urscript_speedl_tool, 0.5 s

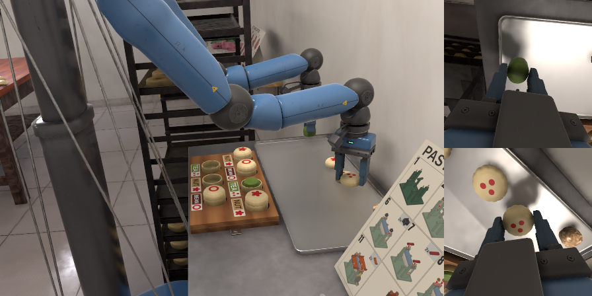R 302 494 881, 0 100 0, 80 0 -60, 51. L 265 478 1219, 0 100 0, -2 0 -100, 37. Base. Camera 544, -3 40 91, 100 7 0

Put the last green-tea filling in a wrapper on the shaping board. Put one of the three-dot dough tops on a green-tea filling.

speedl(in_tool([-0.094, -0.148, -0.034, 0.00, 0.00, 0.00]), a=5) # right
rq_move(125) # right
speedl(in_tool([-0.194, 0.119, -0.051, 0.00, 0.00, 0.00]), a=5) # left
rq_move(165) # left
set_base([0.000, 0.000, 0.000])
